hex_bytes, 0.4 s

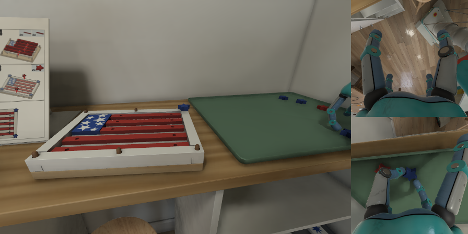R 420 180 336, 0 100 1, -77 0 64, 28, tips 0 -21 123, 96 0 109, 0 21 123, -93 0 112. L -353 -1 -44, 0 100 0, 79 0 62, 126, tips 0 73 123, 73 0 123, 0 -73 123, -73 0 123. Base. Head -38 24. Camera 202, 0 41 91, 100 0 0

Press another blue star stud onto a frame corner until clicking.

8067FE85E800800800C71800800800800800800800800800800800800800800800800800800000800800800800800800800800800800800800800800800800800
